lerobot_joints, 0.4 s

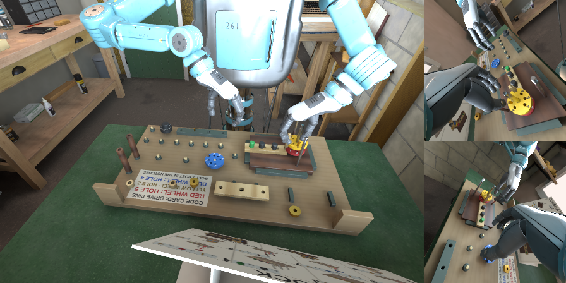R joints 75 38 -85 116 62 -54 15, 415 -41 949, 0 -1 -100, 43 90 -1, 64, tips 15 7 124, 24 86 125, 6 86 126. L joints 37 33 -29 101 70 -84 -41, 456 160 921, 0 0 -100, -22 98 0, 27, tips 15 -26 125, 24 -68 126, 6 -68 125. Torso joints 343. Base. Camera 925 5 1306, -74 -12 -66, -14 99 -3
{"right_j1.pos": 75.0, "right_j2.pos": 38.4, "right_j3.pos": -85.2, "right_j4.pos": 116.0, "right_j5.pos": 62.5, "right_j6.pos": -54.1, "right_j7.pos": 15.4, "right_grip.pos": 67, "right_thumb_x.pos": 14.6, "right_thumb_y.pos": 6.9, "right_thumb_z.pos": 124.5, "right_index_x.pos": 23.9, "right_index_y.pos": 85.8, "right_index_z.pos": 125.2, "right_middle_x.pos": 6.2, "right_middle_y.pos": 86.0, "right_middle_z.pos": 125.8, "left_j1.pos": 36.8, "left_j2.pos": 32.6, "left_j3.pos": -28.5, "left_j4.pos": 101.2, "left_j5.pos": 69.9, "left_j6.pos": -84.0, "left_j7.pos": -41.3, "left_grip.pos": 28, "left_thumb_x.pos": 14.8, "left_thumb_y.pos": -25.9, "left_thumb_z.pos": 125.0, "left_index_x.pos": 23.6, "left_index_y.pos": -68.0, "left_index_z.pos": 125.7, "left_middle_x.pos": 6.2, "left_middle_y.pos": -67.7, "left_middle_z.pos": 125.3, "t1.pos": 343.3, "forward.pos": 0.0, "left.pos": 0.0, "turn_left.pos": 0.0}

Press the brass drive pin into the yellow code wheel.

{"right_j1.pos": 75.0, "right_j2.pos": 38.4, "right_j3.pos": -85.2, "right_j4.pos": 116.0, "right_j5.pos": 62.5, "right_j6.pos": -54.1, "right_j7.pos": 15.4, "right_grip.pos": 67, "right_thumb_x.pos": 14.7, "right_thumb_y.pos": 6.2, "right_thumb_z.pos": 124.5, "right_index_x.pos": 23.9, "right_index_y.pos": 85.9, "right_index_z.pos": 125.2, "right_middle_x.pos": 6.1, "right_middle_y.pos": 86.2, "right_middle_z.pos": 125.8, "left_j1.pos": 37.7, "left_j2.pos": 32.4, "left_j3.pos": -30.0, "left_j4.pos": 100.2, "left_j5.pos": 72.9, "left_j6.pos": -86.1, "left_j7.pos": -47.4, "left_grip.pos": 28, "left_thumb_x.pos": 14.9, "left_thumb_y.pos": -25.9, "left_thumb_z.pos": 125.0, "left_index_x.pos": 23.6, "left_index_y.pos": -67.9, "left_index_z.pos": 125.7, "left_middle_x.pos": 6.2, "left_middle_y.pos": -67.5, "left_middle_z.pos": 125.4, "t1.pos": 343.3, "forward.pos": -0.1, "left.pos": -0.2, "turn_left.pos": 0.0}
